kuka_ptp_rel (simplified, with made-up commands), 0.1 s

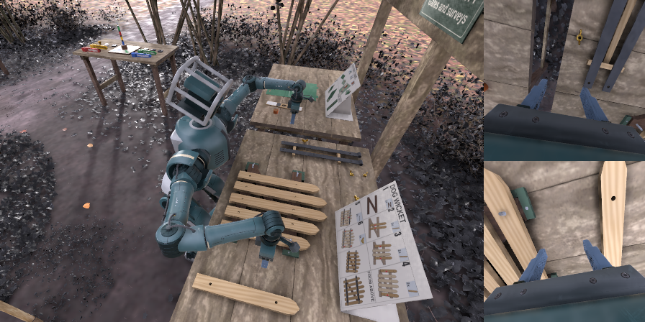R joints 122 75 -116 102 -81 94 26, 417 -410 92, 0 1 -100, 0 -100 -1, 70. L joints 131 71 -120 90 -78 99 16, 433 451 141, 0 0 -100, -1 -100 0, 64. Torso joints 256. Base. Camera 407 -818 922, -16 71 -68, 97 24 2

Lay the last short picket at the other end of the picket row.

R: PTP_REL {A1 3.64, A2 1.17, A3 -4.19, A4 -2.91, A5 -0.22, A6 0.25, A7 -4.37}
